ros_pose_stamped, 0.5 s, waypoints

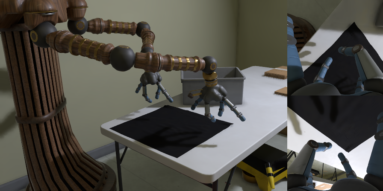R 912 -191 832, 17 13 -98, 61 76 21, 36, tips 0 -28 179, 146 0 157, 0 28 179, -146 0 157. L 564 94 832, 8 9 -99, 63 77 11, 36, tips 0 28 179, 146 0 158, 0 -28 179, -146 0 157. Camera 749 -1613 1424, -13 94 -32, 99 12 -5
right_pose: {position: {x: 0.9122, y: -0.1912, z: 0.8323}, orientation: {x: 0.332, y: 0.937, z: 0.092, w: 0.060}}
right_gripper: {position: 0.0364}
right_thumb: {thumb_x: 0.0000, thumb_y: -0.0282, thumb_z: 0.1788}
right_index: {index_x: 0.1456, index_y: 0.0000, index_z: 0.1573}
right_middle: {middle_x: 0.0002, middle_y: 0.0278, middle_z: 0.1790}
right_ring: {ring_x: -0.1456, ring_y: 0.0000, ring_z: 0.1574}
left_pose: {position: {x: 0.5640, y: 0.0938, z: 0.8318}, orientation: {x: 0.334, y: 0.941, z: 0.053, w: 0.021}}
left_gripper: {position: 0.0365}
left_thumb: {thumb_x: 0.0000, thumb_y: 0.0282, thumb_z: 0.1788}
left_index: {index_x: 0.1455, index_y: 0.0000, index_z: 0.1576}
left_middle: {middle_x: -0.0001, middle_y: -0.0278, middle_z: 0.1788}
left_ring: {ring_x: -0.1463, ring_y: 0.0000, ring_z: 0.1573}

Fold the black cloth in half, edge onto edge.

right_pose: {position: {x: 0.8450, y: -0.2732, z: 0.8382}, orientation: {x: 0.335, y: 0.942, z: 0.002, w: -0.001}}
right_thumb: {thumb_x: 0.0000, thumb_y: -0.0285, thumb_z: 0.1787}
right_index: {index_x: 0.1459, index_y: 0.0000, index_z: 0.1571}
right_middle: {middle_x: 0.0001, middle_y: 0.0283, middle_z: 0.1791}
right_ring: {ring_x: -0.1459, ring_y: 0.0000, ring_z: 0.1571}
left_pose: {position: {x: 0.4984, y: 0.0116, z: 0.8367}, orientation: {x: 0.333, y: 0.943, z: 0.000, w: -0.001}}
left_gripper: {position: 0.0366}
left_thumb: {thumb_x: 0.0000, thumb_y: 0.0278, thumb_z: 0.1785}
left_index: {index_x: 0.1454, index_y: 0.0000, index_z: 0.1577}
left_middle: {middle_x: -0.0001, middle_y: -0.0277, middle_z: 0.1786}
left_ring: {ring_x: -0.1455, ring_y: 0.0000, ring_z: 0.1582}
